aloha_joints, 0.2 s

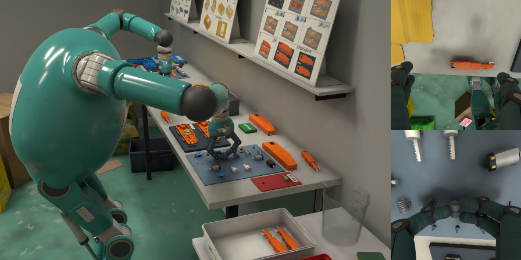R joints 79 71 -71 118 72 -75 -112, 448 -227 13, 11 0 -99, -99 1 -11, 11, tips 0 -15 129, 12 13 130, -12 12 131. L joints 88 90 -70 133 -88 80 -26, 368 272 106, -1 0 -100, 0 -100 0, 126, tips 0 75 145, 12 -74 147, -12 -74 147. Torso joints 430. Base. Camera -22 -1415 661, 27 88 -39, 95 -30 -2
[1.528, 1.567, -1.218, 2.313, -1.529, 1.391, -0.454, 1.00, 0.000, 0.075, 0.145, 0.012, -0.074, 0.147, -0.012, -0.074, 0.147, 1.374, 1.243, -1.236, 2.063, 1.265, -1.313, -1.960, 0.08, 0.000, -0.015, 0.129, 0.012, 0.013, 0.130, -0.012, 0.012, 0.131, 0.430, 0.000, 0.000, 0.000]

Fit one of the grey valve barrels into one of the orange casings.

[1.525, 1.566, -1.219, 2.311, -1.531, 1.389, -0.455, 1.00, 0.000, 0.075, 0.145, 0.012, -0.074, 0.147, -0.012, -0.074, 0.147, 1.425, 1.227, -1.240, 2.099, 1.292, -1.359, -1.911, 0.00, 0.000, -0.013, 0.128, 0.012, 0.011, 0.129, -0.012, 0.009, 0.130, 0.431, 0.000, 0.000, 0.000]
